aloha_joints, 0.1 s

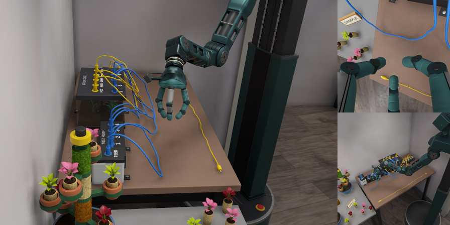R joints -22 31 84 32 -65 150, 578 289 963, 14 29 -95, -58 -75 -32, 35, tips 0 -25 152, 23 13 152, -23 13 153. Torso joints 722. Base. Camera 1144 1231 1529, -45 -77 -45, -88 47 8
[-0.375, 0.535, 1.464, 0.561, -1.128, 2.616, 0.23, 0.000, -0.025, 0.152, 0.023, 0.013, 0.152, -0.023, 0.013, 0.153, 0.722, 0.000, 0.000, 0.000]

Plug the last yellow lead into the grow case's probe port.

[-0.405, 0.444, 1.521, 0.639, -1.085, 2.430, 0.21, 0.000, -0.024, 0.152, 0.021, 0.012, 0.152, -0.022, 0.012, 0.153, 0.722, 0.000, 0.000, -0.001]
